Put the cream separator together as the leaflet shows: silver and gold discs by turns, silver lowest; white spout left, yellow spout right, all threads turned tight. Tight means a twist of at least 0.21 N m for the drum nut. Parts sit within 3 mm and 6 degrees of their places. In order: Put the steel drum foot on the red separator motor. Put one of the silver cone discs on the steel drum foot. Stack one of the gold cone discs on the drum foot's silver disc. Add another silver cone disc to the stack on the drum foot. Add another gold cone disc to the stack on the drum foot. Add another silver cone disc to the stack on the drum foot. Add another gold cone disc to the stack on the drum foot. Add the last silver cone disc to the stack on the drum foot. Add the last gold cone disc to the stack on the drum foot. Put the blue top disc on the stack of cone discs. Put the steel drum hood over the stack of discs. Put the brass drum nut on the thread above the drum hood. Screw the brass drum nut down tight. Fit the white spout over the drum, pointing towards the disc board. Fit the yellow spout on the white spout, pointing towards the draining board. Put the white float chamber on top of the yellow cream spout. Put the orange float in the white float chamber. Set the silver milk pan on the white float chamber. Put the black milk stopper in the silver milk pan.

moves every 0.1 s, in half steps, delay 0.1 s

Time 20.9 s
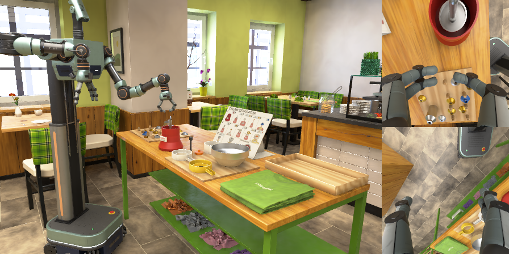C512 R369542609499600500528500596126t500425646i512574647m488574647e290478599 L457583762509599496403508476026t500522630i512479630m488479631e378552788

L473530611502522501500
L471532614503522503500
L472532609501520504500
L471532612500522502500
L471530612502522501500
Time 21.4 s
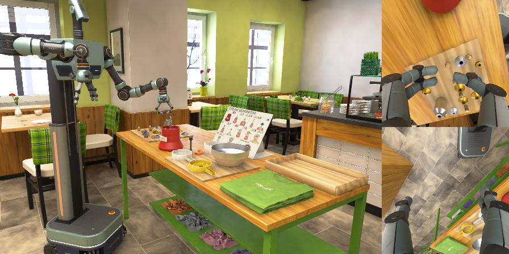C512 R369542609499600500528500596126t500425646i512574647m488574647e290478599 L449592793507600497400506498026t500522630i512479630m488479631e371551818

L471530612502522501500
L472530609500522502500
L472532609500522502500
L472530607502520501500
L472530607502520501500
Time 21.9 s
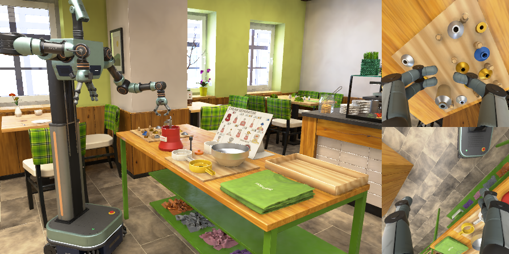C512 R369542609499600500528500596126t500425646i512574647m488574647e290478599 L442600818504600497401505516026t500522630i512479630m488479631e362539844

L471530612502522501500
L472530607500522502500
L472532609500522502500
L470532610502522501500
L470530608502522501500
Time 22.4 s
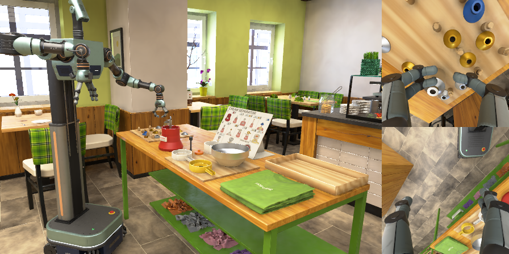C512 R369542609499600500528500596126t500425646i512574647m488574647e290478599 L435609847502600498406503535026t500522630i512479630m488479631e358526857

L472530607502522501500
L473540603502522501500
L476552590502522501500
L484572561502518501500
L494582526502512501500
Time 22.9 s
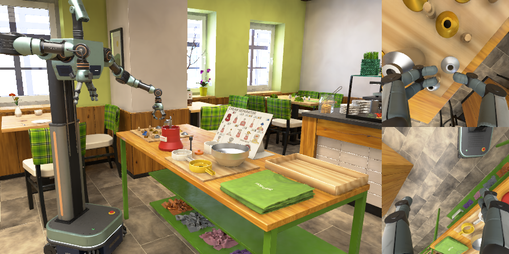C512 R369542609500600500528500596126t500425646i512574647m488574647e290478599 L429620873500600499415501553026t500522630i512479630m488479631e360528854

L496570501
L499544494502504500500
L500520498
L498506499
hold
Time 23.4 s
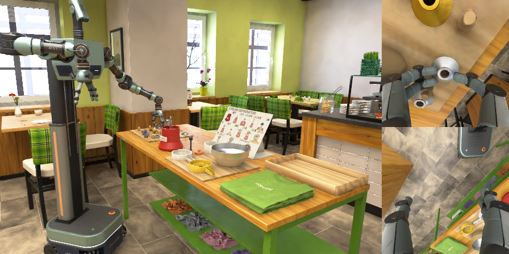C512 R369542609499600500528500596126t500425646i512574647m488574647e291478599 L428633874500600500417500556026t500522630i512479630m488479631e365535846

hold
hold
hold
hold
L500498500500498500500t500496500i500504500m500504500
L500500502500496500500t500495500i500505500m500505500
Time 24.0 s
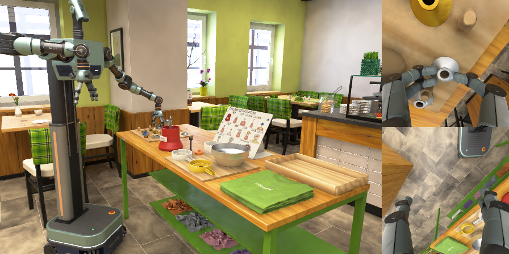C512 R369542609499600500528500596126t500425646i512574647m488574647e290478599 L428633874500600500417500556024t500521630i512480630m488479631e365535846

L500500502500498500500i500505500m500505500
L498500500500502500500t500502500i500501500m500505500
Lt500499498i500502499m500502499
L496500501t500498498i500502499
L496496501t500497499i500503499m500501499
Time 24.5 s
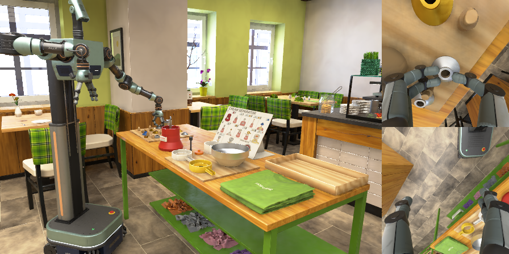C512 R369542609499600500528500596126t500425646i512574647m488574647e290478599 L429633875500600500417500556018t500519629i512483630m488485630e366535846

L496490501
L498482500t500497499i500503499m500502499
L500468500i500503499m500503499
L498444500t500496498i500504499
L500422498t500495498m500504499
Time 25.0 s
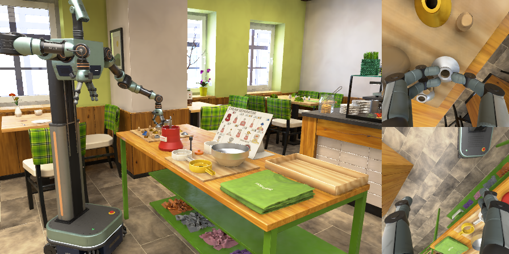C512 R369542609499600500528500596126t500425646i512574647m488574647e290478599 L429626875500600500417500556017t500518629i512483630m488485630e362531851

L504414474i500505498
L510422446t500494497m500505498
L516440420t500493497i500506498
L520458403t500492496i500507497m500506497
L525470396
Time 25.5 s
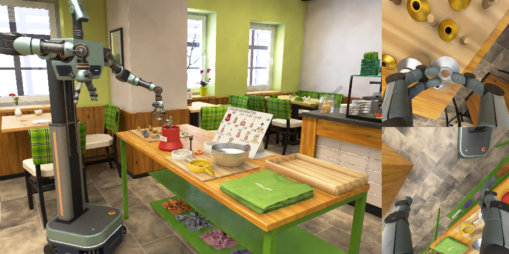C512 R369542609499600500528500596126t500425646i512574647m488574647e290478599 L432609859500600500417500556016t500518630i512484631m488485630e358522859

L525472398t500491495i500508496m500507497
L524470400
L523468398
L523470398t500489494i500509496m500508496
L523470396
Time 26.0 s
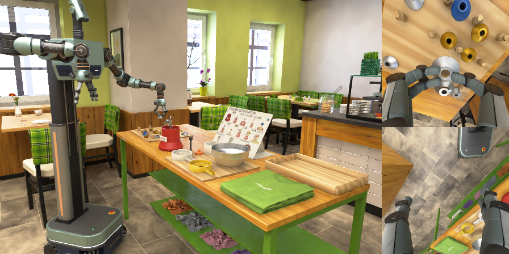C512 R369542609499600500528500596126t500425646i512574647m488574647e291478599 L439602833500600500417500556016t500518630i512484631m488486630e362534849

L523470398m500509495
L523472398t500488493i500510495
L523472398m500510495
L523470398
L523470398
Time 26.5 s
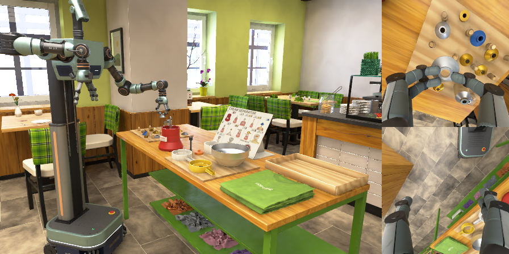C512 R369542609499600500528500596126t500425646i512574647m488574647e290478599 L446594805500600500417500556016t500518630i512484631m488486630e370548827

L523470398
L523470398499500496500
L522470400498500492500
L521470398498500490500m500509495
L523470398498500490500
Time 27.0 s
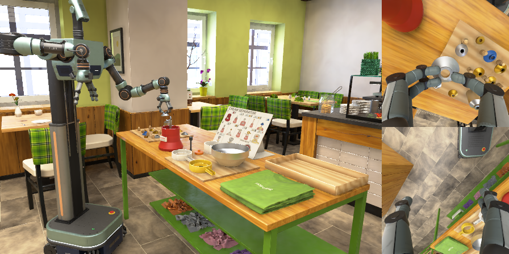C512 R369543609499600500528500596126t500425646i512574647m488574647e290478599 L452587778504600499417504556016t500518630i512484631m488486630e377553800

L523470398498500490500
L523470398498500490500
L524472400499500496500
L524474400501500504500
L526478399503500512500
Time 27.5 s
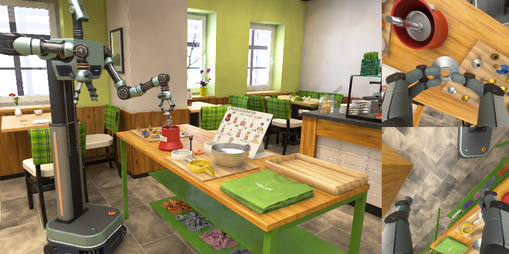C512 R369543609499600500528500596126t500425646i512574647m488574647e290478599 L459580751508600498417507556016t500518630i512484631m488486630e383548775

L525482398504500516500
L523488406t500487492m500510495
L519494415t500486491i500512494m500511494
L511498442t500484490i500513494m500512494
L506496466t500483489i500513493m500513493
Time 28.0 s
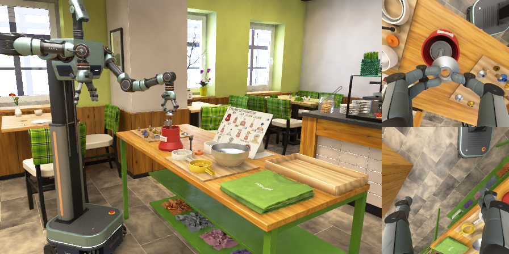C512 R369543609499600500528500596126t500425646i512574647m488574647e291478599 L465578727500600501417500556016t500518630i512484631m488486630e392533759

L503496487t500485490i500512494m500511494
L500498498498500500500t500488492i500510495m500509495
Lt500488493m500509496
Li500509496
L499498502
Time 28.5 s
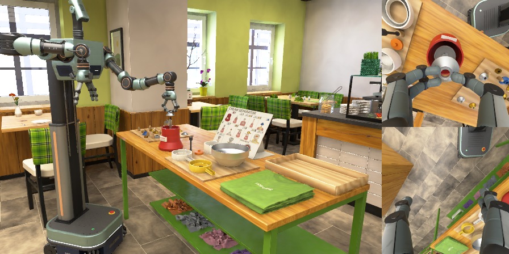C512 R369543609499600500528500596126t500425646i512574647m488574647e290478599 L465577725500600500417500556016t500518630i512484631m488486631e393531758

hold
hold
hold
Lt500489493m500508495
L499498504
hold
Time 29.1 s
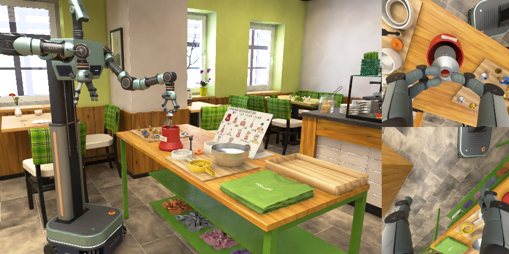C512 R369543609499600500528500596126t500425646i512574647m488574647e290478599 L465578726500600500417500556016t500518630i512484631m488486631e393531758

L499498504m500508496
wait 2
L499504504497500503500
L499512506493500506500
L502524508493500504500
L502536508495500503500
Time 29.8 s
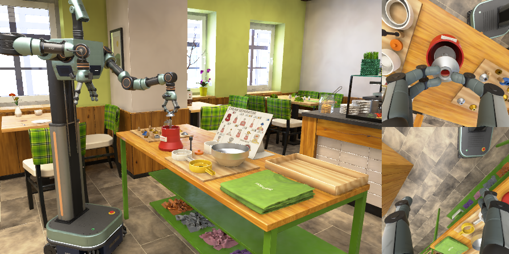C512 R369543609499600500528500596126t500425646i512574647m488574647e290478599 L466580726498600497417500556016t500518630i512484631m488486631e395531760

L499546504497500503500
L497550503
L497558503
L497564503
L499562504t500488493i500510495m500509495
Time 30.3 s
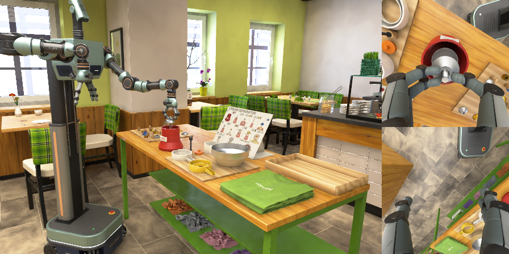C512 R369543609499600500528500596126t500425646i512574647m488574647e290478599 L466593726496600495417499556016t500518630i512484631m488486631e395532762

L499554504t500487492i500511495m500510495
L499538504t500486491i500512494m500511494
L499520502t500485490i500513493
L499508502t500487491i500511494
L497500503t500489493i500509495m500508496
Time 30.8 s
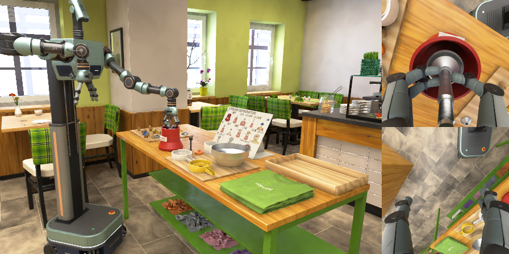C512 R369543609499600500528500596126t500425646i512574647m488574647e290478599 L466604726496600495417499556016t500518630i512484631m488486631e397530762

hold
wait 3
Lt500494497i500505498m500504498
L499496502t500501500i500501500m500501500
L499492502t500502500i500498500m500498500
L499488502t500503500i500497500m500497500
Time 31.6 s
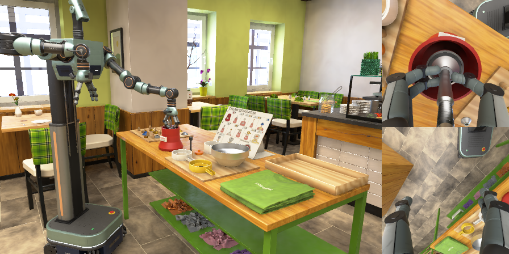C512 R369543609499600500528500596126t500425646i512574647m488574647e290478599 L466604726496600495417500556017t500519630i512484631m488486631e397530762

L497478503t500505500i500495500m500494500
L497466503t500503500m500495500
L497438503i500498499m500496500
L497412505
L493398516500496500500
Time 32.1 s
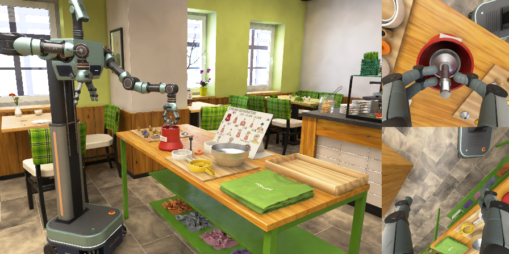C512 R369543609499600500528500596126t500425646i512574647m488574647e290478599 L466592726497600495417500556026t500523630i512479631m488479631e395532762

L487404534500490500500
L477438567502488500500
L465482596502488500500
L458512610499486494500
L460528610497484488500
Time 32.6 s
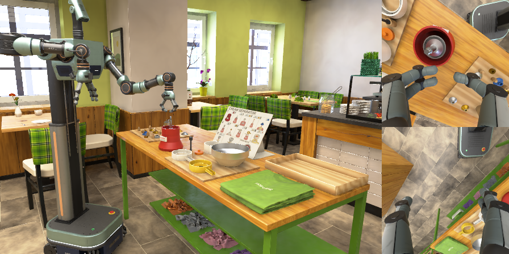C512 R369543609499600500528500596126t500425646i512574647m488574647e290478599 L460580744500600495412503547027t500523630i512479631m488479631e387544771

L461540606501486494500
L463548603503488503500
L465552598504488509500t500499499
L468552600504486509500
L466550600503486505500
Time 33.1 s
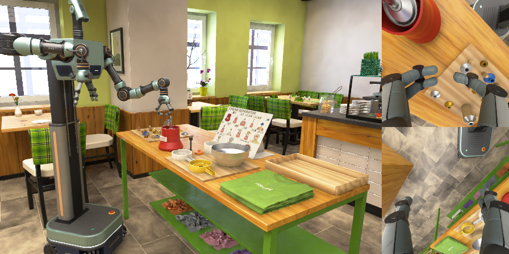C512 R369543609499600500528500596126t500425646i512574647m488574647e290478599 L450592770500600497407501536026t500522629i512479631m488479631e376553793

L464552603502486501500
L462552601500488500500
L462550601500488500500
L464550599502486500500
L465550598502486500500
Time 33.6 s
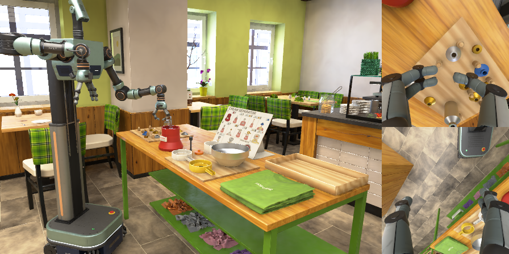C512 R369542609500600500528500596126t500425646i512574647m488574647e290478599 L440607799499600498403500523026t500522629i512479631m488479631e365553819

L465550598502488500500
L464550599502488500500
L462552601500486500500
L465554595500486498500
L471564577502486500500
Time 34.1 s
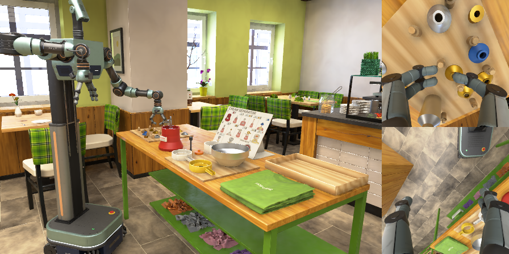C512 R369542609499600500528500596126t500425646i512574647m488574647e290478599 L432620822500600499401500512026t500522629i512479631m488479631e356546838

L481570550502488500500
L491560525
L497540507
L498518500
hold
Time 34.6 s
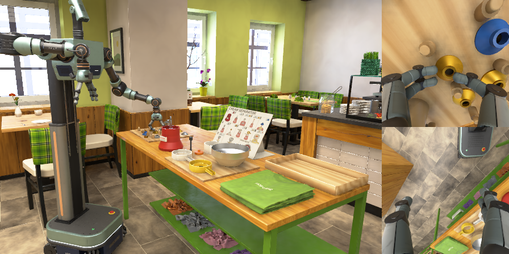C512 R369543609499600500528500596126t500425646i512574647m488574647e291478599 L430633829500600500400500507025t500521628i512479631m488479631e355547836

Lt500501502
hold
Lt500502503
hold
Lt500503503
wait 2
L492502502t500504503
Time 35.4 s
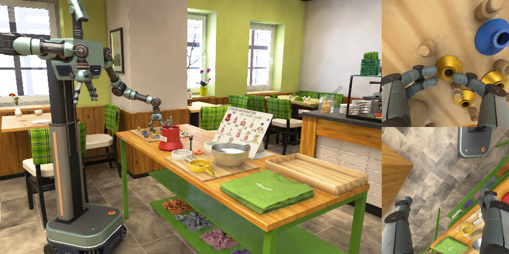C512 R369543609499600500528500596126t500425646i512574647m488574647e290478599 L430632829500600500400500507025t500521628i512479631m488479631e355547836

L488502501
L488504501t500504504
hold
Lt500505504
L494504501
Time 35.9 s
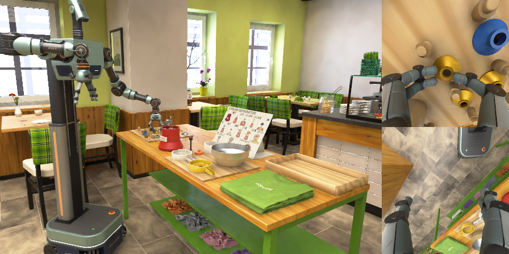C512 R369542609500600500528500596126t500425646i512574647m488574647e290478599 L429632829500600500400500507025t500521629i512479631m488479631e354547836

hold
Lt500505504
Lt500500502i500504500m500504500
L494504501500498500500t500497501i500505500m500505500
L494504501500496500500i500505500m500505500
L496504501t500498501i500505500m500505500
L498504500500502500500t500498501i500501500m500504500
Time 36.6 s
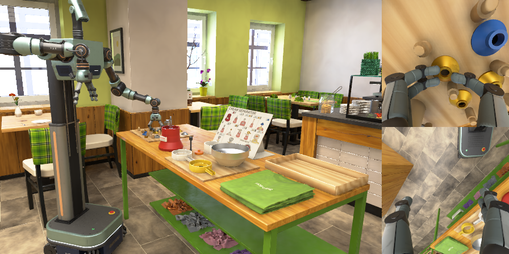C512 R369542609500600500528500596126t500425646i512574647m488574647e291478599 L428632829500600500400500506017t500518628i512483631m488484631e354547837

Lt500498501
L498502500t500498502m500501500
L498498500t500498502
L498494500t500497498i500505497m500506497
L498484500t500492494i500511495m500511494
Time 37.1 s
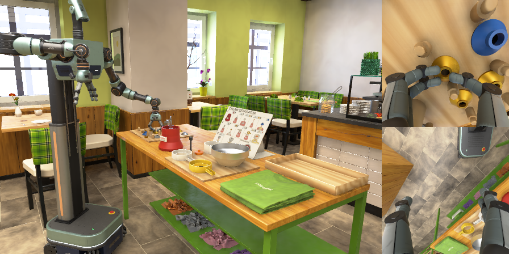C512 R369542609499600500528500596126t500425646i512574647m488574647e290478599 L428632829500600500400500507011t500514629i512485630m488487631e354547837

L498470500t500487491i500514493m500514492
L500448492t500490495i500510496m500508496
L504432481t500506506i500495504m500492505
L506450480
L502480491t500508505i500493504
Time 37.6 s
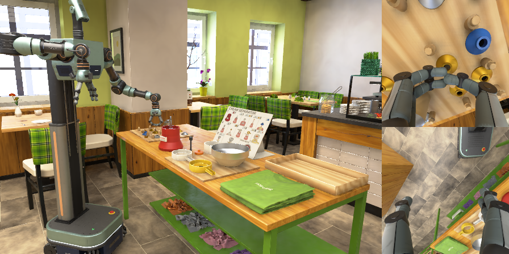C512 R369542609499600500528500596126t500425646i512574647m488574647e290478599 L429620826500600500400500507002t500510628i512491629m488491629e353543842

hold
Li500498501
L498496500t500509500i500491500m500491500
L498492500t500509501i500491500
Lt500507500
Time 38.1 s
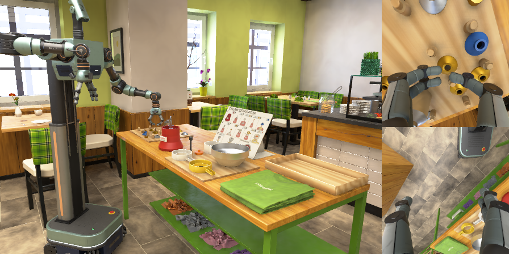C512 R369542609499600500528500596126t500425646i512574647m488574647e290478599 L429620825500600500400500507020t500520629i512482630m488482631e353543842

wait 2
L499498502
hold
L495504505500498500500
L494514508500494500500
L491534512500490498500
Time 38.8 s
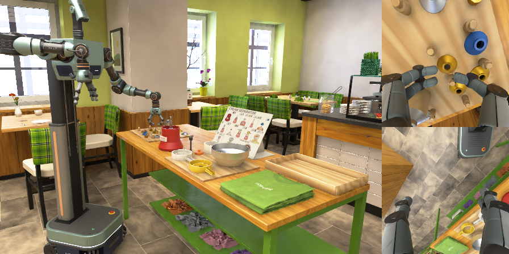C512 R369542609499600500528500596126t500425646i512574647m488574647e290478599 L429621826499600500400499505026t500523629i512479630m488479631e353543842

L491556514500486498500
L493560512500490500500
L495546505
L499524502
L498508500
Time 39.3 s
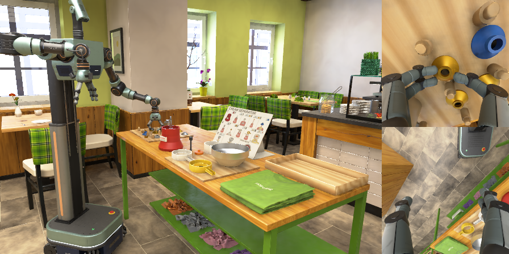C512 R369542609499600500528500596126t500425646i512574647m488574647e290478599 L428633828500600500400500498026t500523629i512479630m488479631e353547837

hold
hold
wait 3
L500498500
L500498498
hold
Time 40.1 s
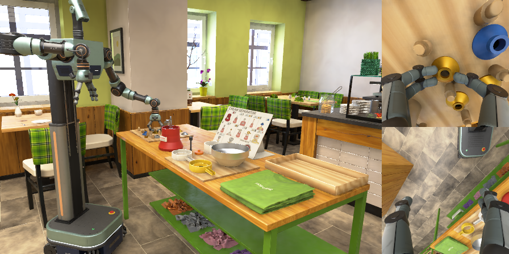C512 R369542609499600500528500596126t500425646i512574647m488574647e290478599 L428633828500600500400500498026t500523629i512479630m488479631e353547836

hold
Lt500497500i500501500m500502500
L500500498t500493500i500505500m500505500
Lm500505500
Li500505500m500505500
Lt500502500i500505500m500500499
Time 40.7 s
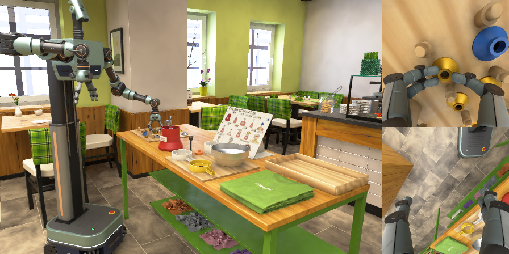C512 R369542609499600500528500596126t500425646i512574647m488574647e291478599 L428633828500600500400500498018t500518630i512483630m488482631e353548836

L499500502t500499498i500502499m500503498
L499498502i500501499
L499492502t500497499i500502499m500503500
L498482500t500496499m500503500
L498470499i500503499m500504499
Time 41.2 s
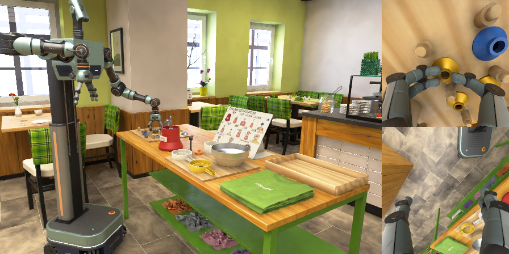C512 R369542609499600500528500596126t500425646i512574647m488574647e290478599 L428632828500600500400500498017t500518629i512485630m488484630e353547837

L500448492t500495498i500504498m500505498
L507430478t500494497i500505498
L517430451m500506497
L528438426t500493497i500506498
L532446410m500507497
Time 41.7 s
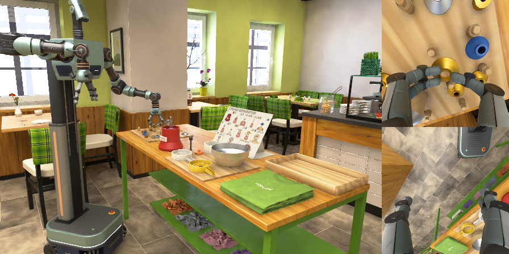C512 R369542609499600500528500596126t500425646i512574647m488574647e290478599 L431616818500600500400500498017t500518630i512485630m488484631e355546838

L534450408t500492496
L533450406t500491495i500507497m500508496
L532452408t500490495
L532450408t500490494m500509496
L532452410t500489494i500508496
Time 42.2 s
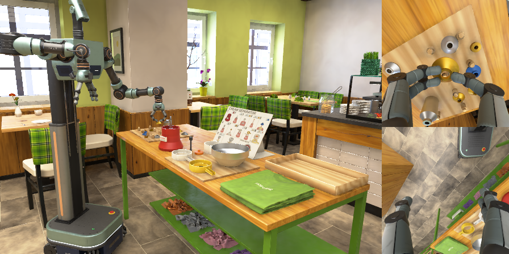C512 R369542609499600500528500596126t500425646i512574647m488574647e291478599 L440605796500600500400500498016t500518630i512485631m488484631e365554816

L532452410
L534450408t500488493i500509496m500510495
L532450408499500496500
L532450408498500492500
L531452413498500490500
